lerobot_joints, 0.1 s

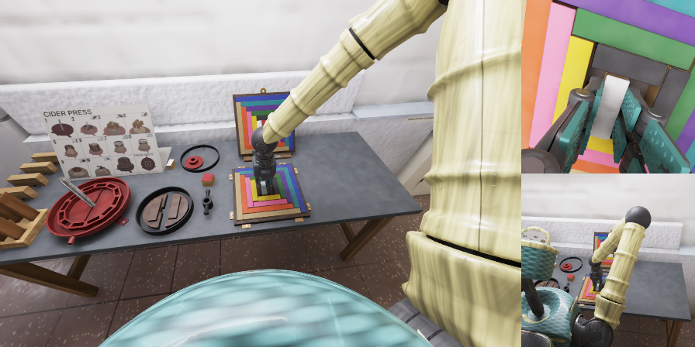R joints 134 16 29 122 -62 -36 67, 598 -86 762, 0 0 -100, 0 -100 0, 21. Torso joints 499. Base. Camera 129 -11 1347, 68 -9 -73, -13 -99 0
{"j1.pos": 133.7, "j2.pos": 15.9, "j3.pos": 29.1, "j4.pos": 122.3, "j5.pos": -61.7, "j6.pos": -35.7, "j7.pos": 67.4, "grip.pos": 19, "t1.pos": 498.8, "forward.pos": 0.0, "left.pos": 0.0, "turn_left.pos": 0.0}

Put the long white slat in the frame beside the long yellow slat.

{"j1.pos": 133.3, "j2.pos": 15.6, "j3.pos": 29.0, "j4.pos": 122.3, "j5.pos": -62.6, "j6.pos": -35.3, "j7.pos": 68.4, "grip.pos": 12, "t1.pos": 499.1, "forward.pos": 0.0, "left.pos": 0.0, "turn_left.pos": 0.0}
